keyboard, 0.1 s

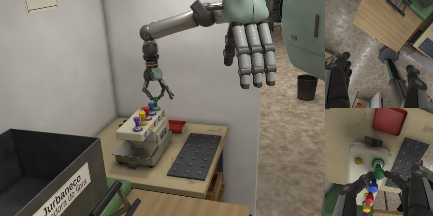R -73 561 1543, 2 100 -8, 100 -2 1, 20, tips 0 -20 144, 23 84 143, 0 18 146, -23 78 145. L 139 179 624, 0 100 0, -16 0 99, 126, tips 0 76 145, 23 -74 147, 0 -74 147, -23 -74 147. Base. Camera 803, -3 37 93, 100 7 0

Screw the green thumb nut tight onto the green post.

R> f1 x15
